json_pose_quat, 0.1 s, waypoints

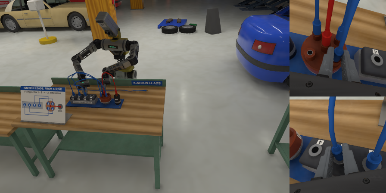R 636 -73 108, 68 52 -51, 61 -80 0, 18. L 578 85 123, 81 16 -56, 19 -98 0, 15. Base. Camera 1846 969 1013, -78 -29 -55, -31 95 -6
{"right": {"position": [0.636, -0.073, 0.108], "rotation": [0.157, -0.823, -0.279, -0.469], "gripper": 0.018}, "left": {"position": [0.578, 0.085, 0.123], "rotation": [0.045, -0.878, -0.084, -0.468], "gripper": 0.015}, "base": [0.000, 0.000, 0.000]}

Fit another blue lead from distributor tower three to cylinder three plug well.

{"right": {"position": [0.635, -0.071, 0.109], "rotation": [0.154, -0.827, -0.282, -0.461], "gripper": 0.000}, "left": {"position": [0.578, 0.085, 0.124], "rotation": [0.044, -0.884, -0.084, -0.458], "gripper": 0.000}, "base": [0.000, 0.000, 0.001]}
